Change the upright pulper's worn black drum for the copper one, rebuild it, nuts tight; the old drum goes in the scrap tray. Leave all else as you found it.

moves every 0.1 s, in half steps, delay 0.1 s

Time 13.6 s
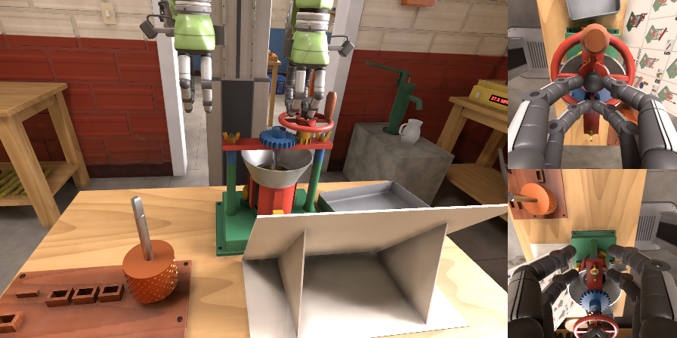C530 R476539378500600500486500599039t518472646i518528646m482528646r482472646e455498450 L528543387500600500514500401019t518518647i518483646m482494646r482506646e537502461

Lt500456467i500554453m500550446r500450446
Li500554453
Lt500458469
L499494504
L499492504m500549448
L499488502
L499486502
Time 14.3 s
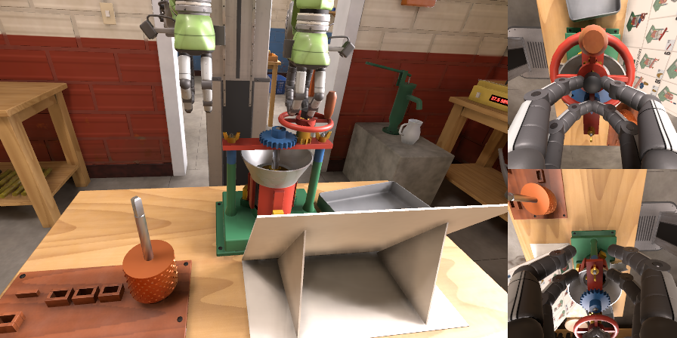C530 R476539378500600500486500599039t518472646i518528646m482528646r482472646e455498450 L529543386500600500513500401015t519515645i518483645m482496644r482504644e537502461

L499484504
L499480504500498498500
L499490504
L500494502
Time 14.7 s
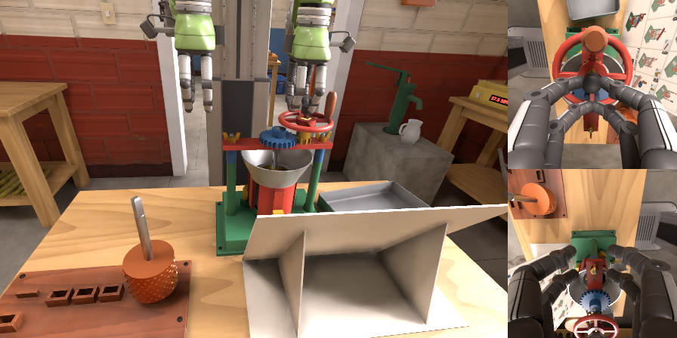C530 R476538378500600500486500599039t518472646i518528646m482528646r482472646e455497450 L528540387500600500514500401015t519515645i518483645m482496644r482504644e537500461

L500494500
L500492500
L500488502
L501484504
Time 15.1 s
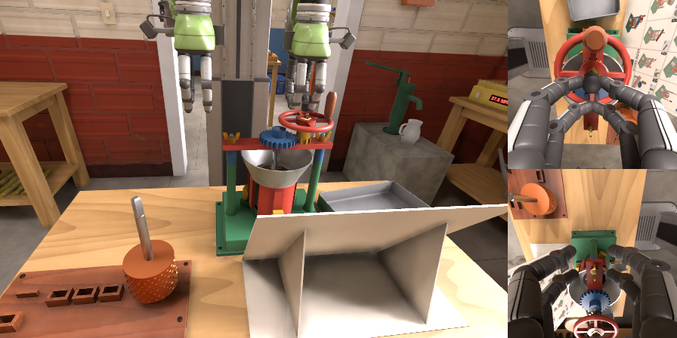C530 R476539378500600500486500599039t518472646i518528646m482528646r482472646e455498450 L528539386500600500514500401015t519515645i518483645m482496644r482504644e536499460

L499484504
hold
hold
hold
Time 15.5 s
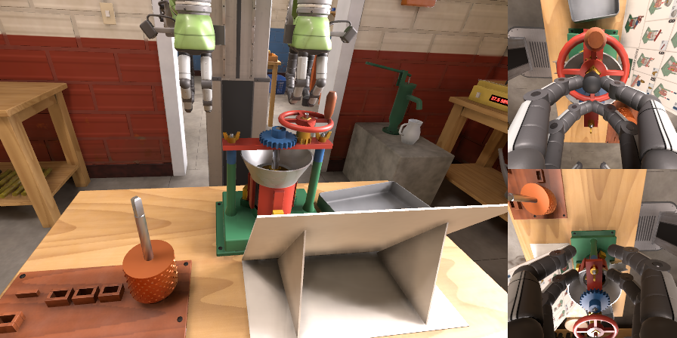C530 R476538378500600500486500599039t518472646i518528646m482528646r482472646e455498450 L528537387500600500514500401015t519515645i518483645m482496644r482504644e536497460

L486502520t500461472i500553456m500548451r500452451
L468504540t500465478i500548464m500544460r500456460
L453510562t500470483i500543472m500539469r500461469
L449514578t499476488i500536480m500533477r500467477
